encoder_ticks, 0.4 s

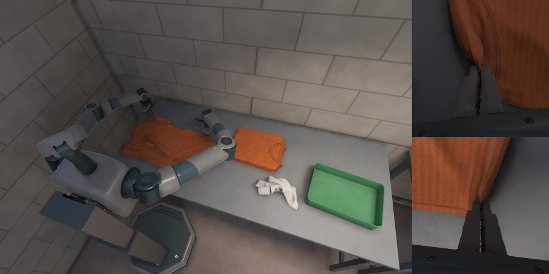R joints 73 38 -91 79 -102 76 -45, 679 -282 36, 0 0 -100, 100 -4 0, 3. L joints 74 26 -88 61 79 -78 -56, 745 232 44, 0 0 -100, -100 4 0, 4. Torso joints 774. Base. Camera -151 -667 1342, 52 27 -81, 33 -94 -10
2878,2482,1011,2949,893,2910,1537,3,2885,2346,1052,2748,2944,1155,1409,4,774,0,0,2048

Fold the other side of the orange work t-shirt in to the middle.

2900,2523,1016,3046,895,2941,1584,1,2911,2420,1064,2919,2947,1103,1500,2,774,0,0,2048
